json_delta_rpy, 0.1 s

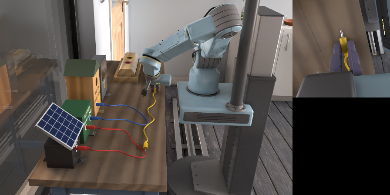R 302 134 15, -7 -46 -88, -99 13 1, 11. Base. Camera 285 1371 553, 4 -90 -43, -100 -5 2

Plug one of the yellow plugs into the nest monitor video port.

{"arm": {"position": {"x": 2.0, "y": 0.4, "z": 10.5}, "rotation": {"roll": 0.0, "pitch": 0.0, "yaw": 0.7}, "grip": 0.00}}
